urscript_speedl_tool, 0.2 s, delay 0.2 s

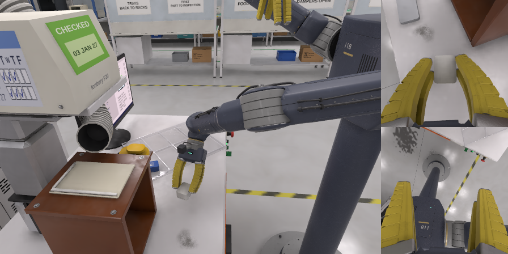R 257 104 828, 0 100 0, -13 0 99, 110. L -46 615 620, -26 74 -62, -92 0 39, 42. Camera 691, -2 50 86, 100 4 0

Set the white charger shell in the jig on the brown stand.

speedl(in_tool([0.000, 0.000, 0.000, 0.00, 0.00, 0.00]), a=5) # right
rq_move(0) # right
speedl(in_tool([0.128, 0.004, -0.065, -0.30, 0.01, 0.33]), a=5) # left
rq_move(165) # left
